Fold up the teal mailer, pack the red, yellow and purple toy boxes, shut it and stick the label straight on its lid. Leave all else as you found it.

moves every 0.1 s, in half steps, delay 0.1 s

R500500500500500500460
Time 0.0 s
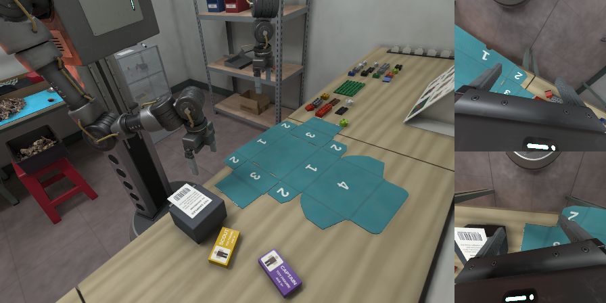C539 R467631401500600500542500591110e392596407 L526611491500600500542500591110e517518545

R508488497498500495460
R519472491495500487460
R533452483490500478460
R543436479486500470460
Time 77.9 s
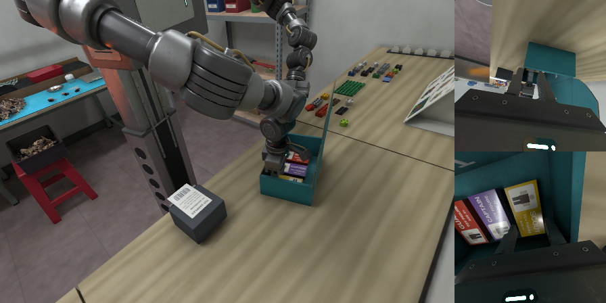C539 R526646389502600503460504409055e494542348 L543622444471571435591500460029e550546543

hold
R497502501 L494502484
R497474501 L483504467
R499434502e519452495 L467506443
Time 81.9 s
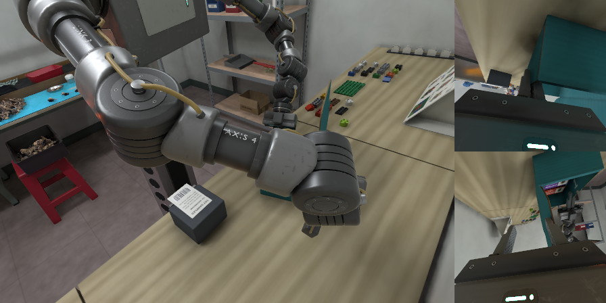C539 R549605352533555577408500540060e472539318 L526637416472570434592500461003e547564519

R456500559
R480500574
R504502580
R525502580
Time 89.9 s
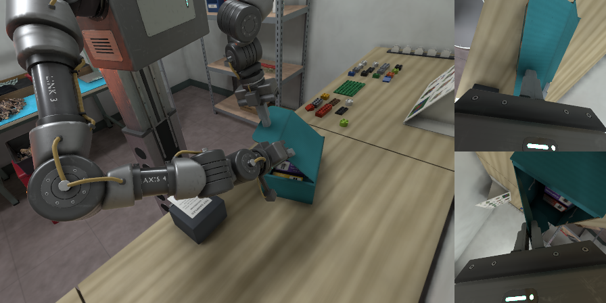C539 R534614384565541564435573521007e432567316 L519604404525596490589473463000e547503436

L499566502
R501496498503502499500 L515556495e507552514
R501496498502502496500 L528550490
R500500500500502494500 L536540487
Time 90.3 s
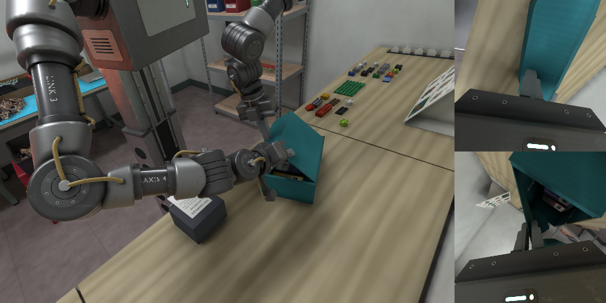C539 R533615383566541563435573520007e432567316 L520615403525596490589473463000e546513436

R497502503499500491500 L536532487
R491508505495500485500 L528528490
R486512507493500480500 L518526494
R484520508489500474500 L504528500
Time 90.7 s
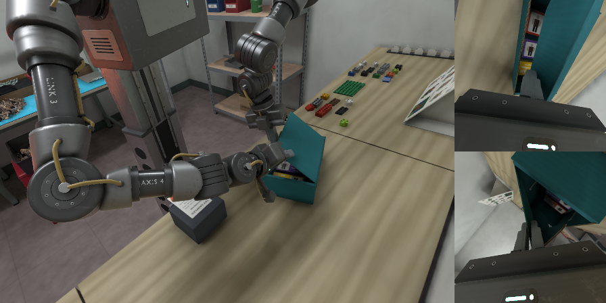C539 R533616384569537562441579519007e430568317 L526621401524597490589474463000e548518439

R482524508488498471500 L494528504
R482528508486498470500 L486524507
R484528508487498473500 L481518509e493528501
R486524507490498478500 L481508509
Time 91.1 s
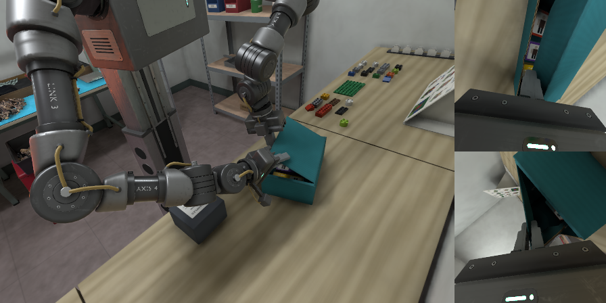C539 R531619385576527559458590513007e425573321 L524626402524597490589474463000e547523439

R491518505493498486500 L482500508
R494512504 L490496504
hold
hold
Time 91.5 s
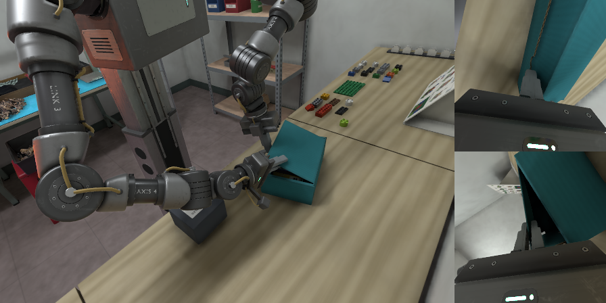C539 R530622385578522558466594509007e423575324 L521627403524597490589474463000e546526439

hold
L498482506500504500500
L496460509500508500500
R495508502498498499500 L500428506500508500500
R495510502497498497500 L512412498501504503500
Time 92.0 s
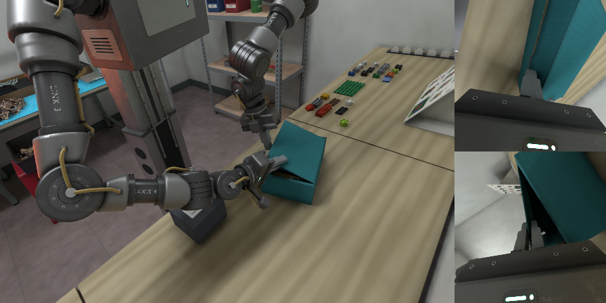C539 R530622385578522558466594509007e423575324 L521623404524596489588474461000e547523440

R495510502496500494500 L548440483505500509500
R495510502496500494519 L581488473508500516500e538476544
L570530477
L538548488
